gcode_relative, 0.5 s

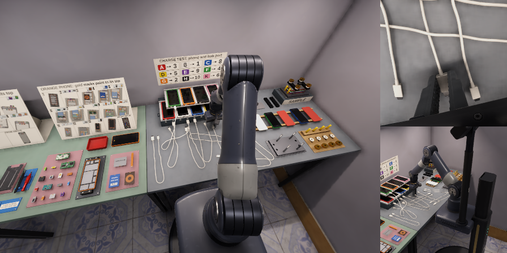R 541 -103 18, -1 0 -100, -6 100 0, 15. Base. Head -11 52. Camera 16 139 735, 60 -12 -79, -19 -98 0

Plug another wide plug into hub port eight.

G91 G1 X31.2 Y-30.3 Z15.6 A0.0 B0.1 C-2.7 S0.1
